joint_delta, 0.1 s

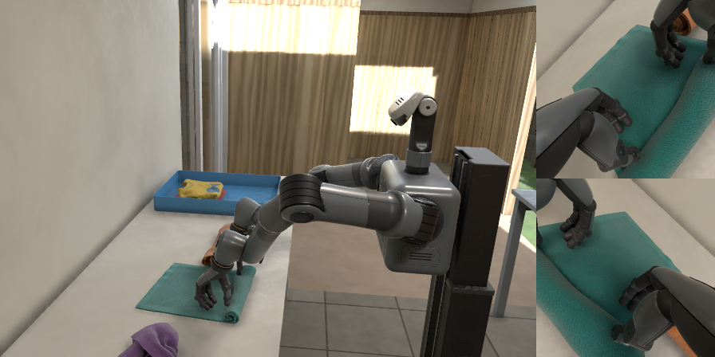R joints 54 53 -67 104 54 -64 55, 582 -103 833, -25 2 -97, 94 22 -24, 32, tips 17 22 124, 26 71 125, 6 72 125, -15 72 121. L joints 102 46 -124 102 75 -28 70, 587 68 833, -26 1 -97, -92 32 25, 33, tips 16 -22 124, 26 -71 125, 6 -71 125, -15 -71 121. Torso joints 627. Base. Camera 332 1263 1605, 9 -95 -30, -99 -11 3

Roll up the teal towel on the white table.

R500500500500500500500499t500500500i500500500m500500500r500500500 L500506499508471500522499t500500500i500500500m500500500r500500500 B500500500
